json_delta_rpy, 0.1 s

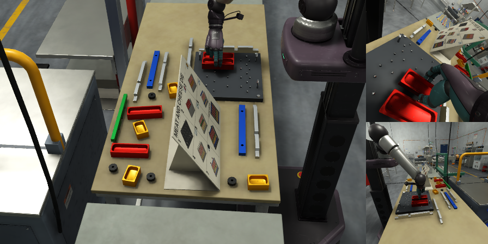R 378 -267 919, 0 0 -100, 0 100 0, 40, tips 16 19 124, 24 74 126, 6 74 126, -10 43 56, -22 42 51. Base. Camera 356 1291 2058, 9 -71 -70, -100 -9 -3

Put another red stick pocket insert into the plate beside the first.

{"arm": {"position": {"x": 0.1, "y": 0.1, "z": -1.1}, "rotation": {"roll": 0.4, "pitch": -0.3, "yaw": 0.6}, "grip": 0.27}}
